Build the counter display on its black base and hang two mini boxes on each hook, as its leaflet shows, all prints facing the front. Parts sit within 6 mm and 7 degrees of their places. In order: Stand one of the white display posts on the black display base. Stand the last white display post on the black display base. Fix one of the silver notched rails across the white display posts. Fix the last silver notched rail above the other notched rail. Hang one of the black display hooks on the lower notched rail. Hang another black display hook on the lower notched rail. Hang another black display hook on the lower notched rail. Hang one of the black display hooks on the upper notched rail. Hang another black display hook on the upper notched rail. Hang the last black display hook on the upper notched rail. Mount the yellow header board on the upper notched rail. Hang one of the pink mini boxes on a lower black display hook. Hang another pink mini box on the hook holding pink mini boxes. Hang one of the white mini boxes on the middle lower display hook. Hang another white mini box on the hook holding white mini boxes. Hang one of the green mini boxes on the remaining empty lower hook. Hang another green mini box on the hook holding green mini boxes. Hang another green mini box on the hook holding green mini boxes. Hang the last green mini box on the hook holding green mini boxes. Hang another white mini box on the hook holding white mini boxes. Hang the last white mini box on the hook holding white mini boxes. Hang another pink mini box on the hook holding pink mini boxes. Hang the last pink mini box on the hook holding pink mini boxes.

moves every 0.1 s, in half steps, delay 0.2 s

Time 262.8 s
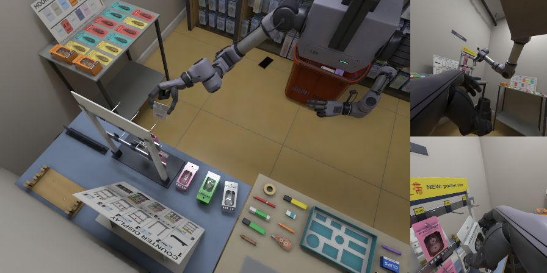C561 R456698386465559428406477527051t516514624i523579625m505579626r488543556l472540551e524725475 L636756434430547554571550549063t515492624i524414626m505414625r489460566l473462559e731709474

R468496501478522484500
R472498491480518486500
R478500484486512490500
R484500480492506496500
R488500478t500515498
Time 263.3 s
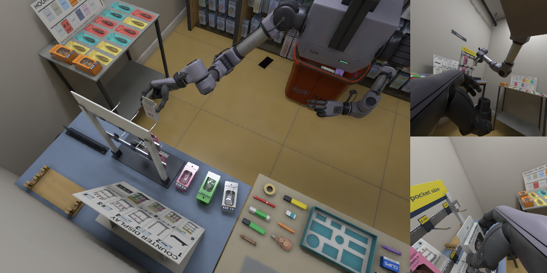C561 R447697387458551425412498548051t516514624i523579625m505579625r488543556l472540551e523723468 L636756434430547554571550549063t515492624i524414626m505414625r489460566l473462559e731709474

R490500480500500500500
R494500486
R496500492
hold
hold
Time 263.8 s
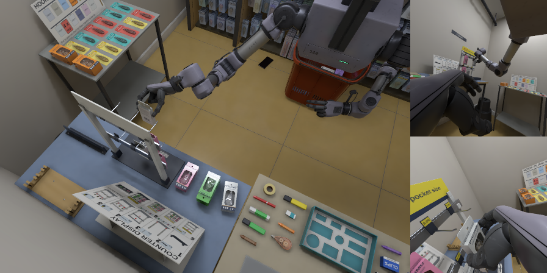C561 R444696382457549424413500549051t515514624i523579625m505579626r488543556l472540551e524723460 L636756434430547554571550549063t515492624i524414626m505414625r489460566l473462559e731709474

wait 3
R490496484502502498500
R481494470506502496500
R485494472
R492498484
R494502490
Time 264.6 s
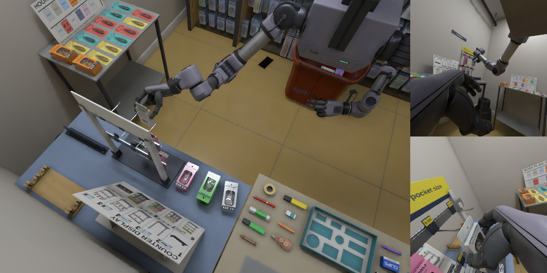C561 R442696379458552426413500550051t515514624i523579625m505579626r488543556l472540551e524722453 L636756434430547554571550549063t515492624i524414626m505414625r489460566l473462559e731709474

R494500488
R492502484
R490504484
R490504482
R490504480
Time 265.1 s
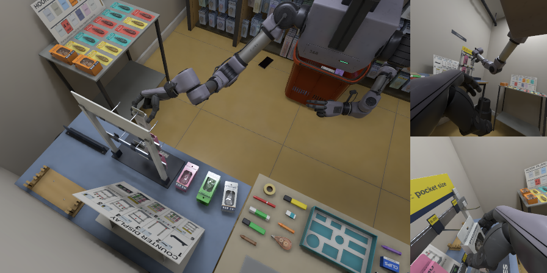C561 R440696375458552426413500550051t515514624i523579625m505579626r488543556l472540551e525721448 L636756434430547554571550549063t515492624i524414626m505414625r489460566l473462559e731709474

R488502476
R486498474
R484498474
R486498474
R488496476
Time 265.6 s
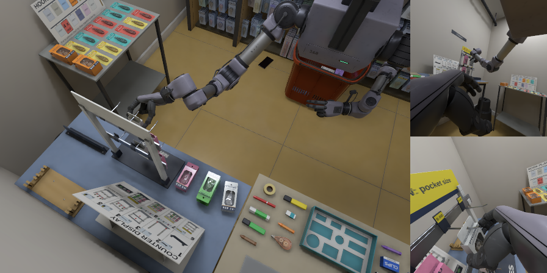C561 R436697369458552426413500550051t515514624i523579625m505579626r488543556l472540551e526718441 L636756434430547554571550549063t515492624i524414626m505414625r489460566l473462559e731709474

R490498478
R494500486
Rt502515498i500493500
hold
hold
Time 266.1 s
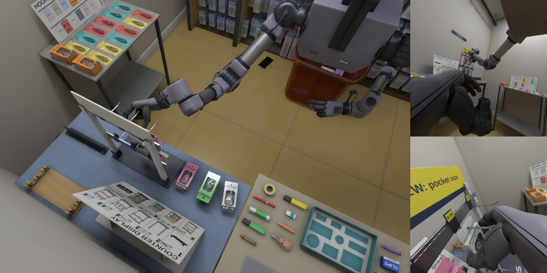C561 R433696363458552426413500550051t515514624i523579625m505579626r488543556l472540551e526714435 L636756434430547554571550549063t515492624i524414626m505414625r489460566l473462559e731709474

hold
hold
Rt501507499i500496499m500496499
Rt499500500i500499500m500499500
Rt500499500i500501500m500501500
hold
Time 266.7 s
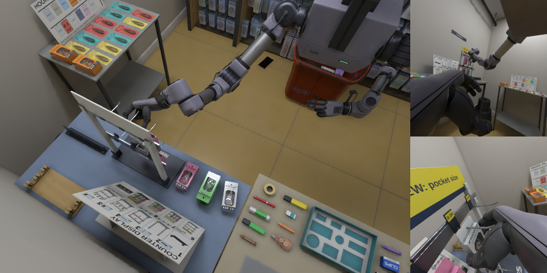C561 R433696363458552426413500550051t516514624i523579626m505579626r488543556l472540551e526714435 L636756434430547554571550549063t515492624i524414626m505414625r489460566l473462559e731709474

Ri500501500m500501500
Rt500499500i500502500m500501500
Rt500496500i501505500m500506500
Rt500495500r500498504l500499504
Rt500497500m500504500r500499505l501498505
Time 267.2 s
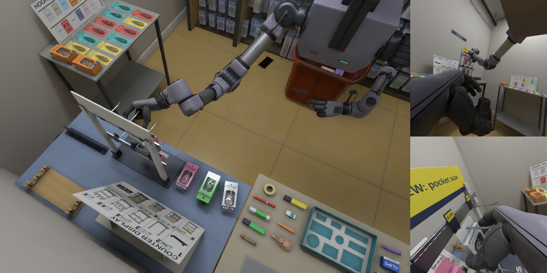C561 R433696363458552426413500550056t515511624i524582626m505582626r488543556l472540551e526714435 L636756434430547554571550549063t515492624i524414626m505414625r489460566l473462559e731709474

Rr500499505l501498506
R504500510r500499505l500499504
R515500530r500499505l500500503
R521500540502500498500t500499500i500502500m500501500r500499504l500500502
R521502534
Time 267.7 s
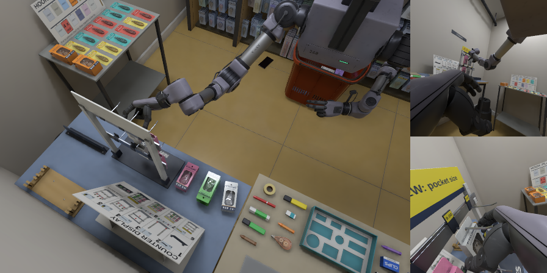C561 R434696364457552426413500550064t515507624i524586626m505586626r489541563l473538558e526715435 L636756434430547554571550549063t515492624i524414626m505414625r489460566l473462559e731709474

R516500524506500498500i500501500
R514502518514500496500
R518506516522500494500
R526510516530500491500
R532516509534500489500
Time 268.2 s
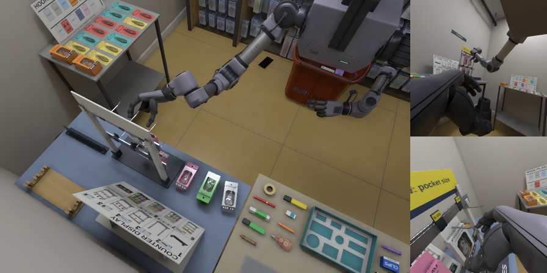C561 R439697373459559430413499550066t515507624i524587626m505587626r489540566l473538559e525719442 L636756434430547554571550549063t515492624i524414626m505414625r489460566l473462559e731709474

R536522503536498487500
R538528497536496487500
R538530493536496485500
R540532491536496485500
R540530489536494485500
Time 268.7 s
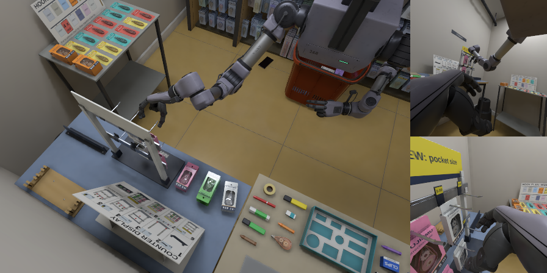C561 R449704375467582452412492547066t515507624i524587626m505587626r489540566l473538559e529718435 L636756434430547554571550549063t515492624i524414626m505414625r489460566l473462559e731709474

R540532487536494485500
R540532487534494485500
R540532487534494485500
R538528487532496487500
R532522491526496490500
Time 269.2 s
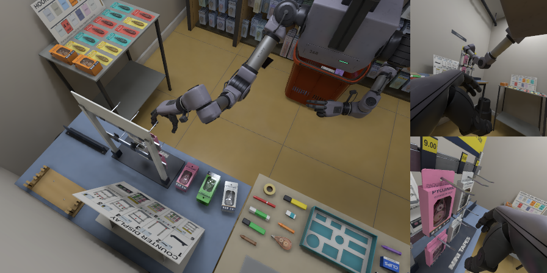C561 R460713373481596481408490539066t515507624i524587626m505587626r489540566l473538559e536716424 L636756434430547554571550549063t515492624i524414626m505414625r489460566l473462559e731709474

R524516494518496492500
R514510496510498494500
R504504498504500498500
hold
hold
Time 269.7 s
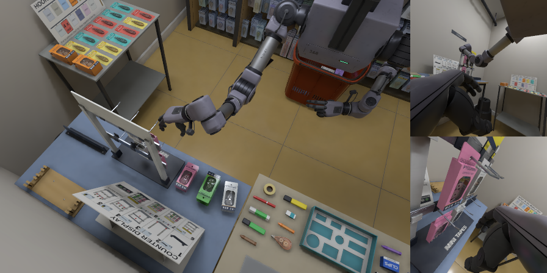C561 R467718372489599498407491535066t515507624i524587626m505587626r489540566l473538559e541713418 L636756434430547554571550549063t515492624i524414626m505414625r489460566l473462559e731709474

hold
B501502499
B505507496
B510515493
B516524489
B521532485
B525538482
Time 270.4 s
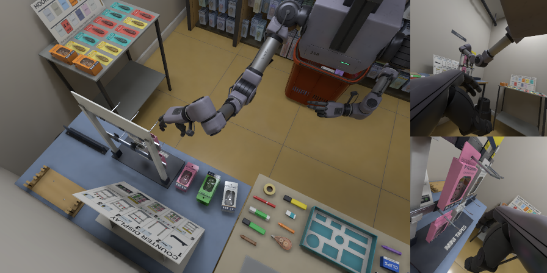C561 R468718371489599498407490536066t515507624i524587626m505587626r489540566l473538559e542713416 L637756432430546555572550548063t515492624i524414626m505414625r489460566l473462559e733709470

B530544479
B533548477
B536553475
B538556473
B538556473
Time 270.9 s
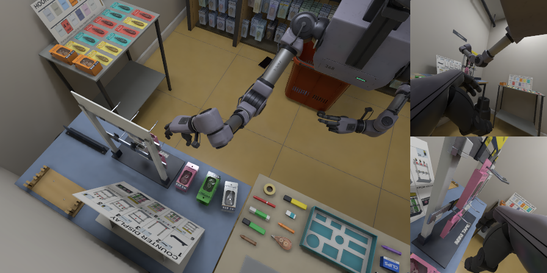C561 R474718360489599499410491542066t515507624i524587626m505587626r489540566l473538559e552713400 L648756409434547559575550543063t515492624i524414626m505414625r489460566l473462559e746709441

B538555473
B537554474
B535552475
B533549477
B531546478
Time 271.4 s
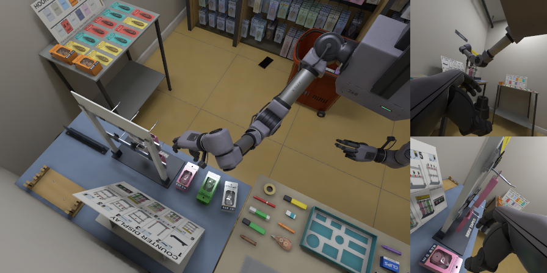C561 R482718344489599500415491551066t515507624i524587626m505587626r489540566l473538559e564713376 L660756374441547566579550535063t515492624i524414626m505414625r489460566l473462559e761709396

B527541480
B523533484
B518526488
B512519491
R500500502 B507511495
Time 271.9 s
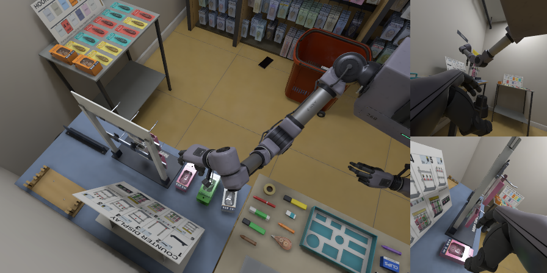C561 R488718331489599501419491558066t515507624i524587626m505587626r489540566l473538559e571713356 L667756347446547570581550529063t515492624i524414626m505414625r489460566l473462559e769709361

hold
hold
hold
hold
hold
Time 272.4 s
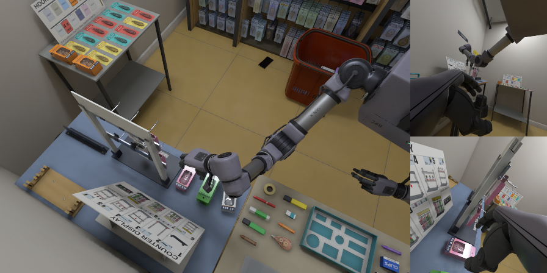C561 R488718328489599501420490559066t515507624i524587626m505587626r489540566l473538559e572713352 L668756341447547571582550527063t515492624i524414626m505414625r489460566l473462559e771709353

hold
hold
R506508496506498496500
R512518490512496490500
R520528484516496486500
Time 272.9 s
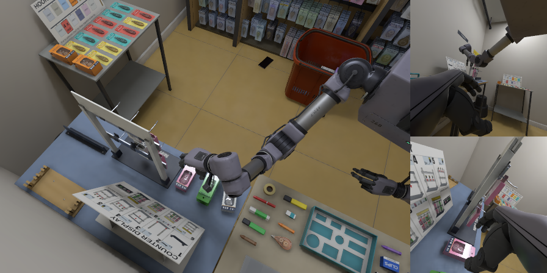C561 R488718328489599501420491559066t515507624i524587626m505587626r489540566l473538559e572713352 L668756341447547571582550527063t515492624i524414626m505414625r489460566l473462559e770709354

R526538480520494482500
R528544479524494480500
R530548479526492478500
R528550481526492478500
R528552483526492478500
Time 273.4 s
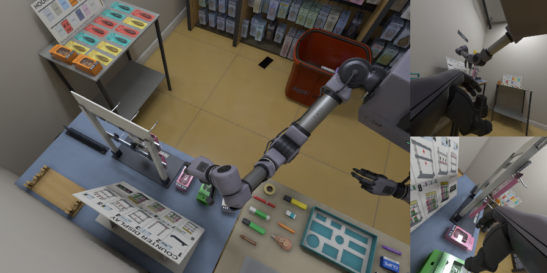C561 R495726324503598517416493554066t515507624i524587626m505587626r489540566l473538559e575712346 L668756341447547571582550527063t515492624i524414626m505414625r489460566l473462559e770709354

R522552488524490480500
R518550490520490484500
R510536494514494488500
R504524498510496492500
R502514498
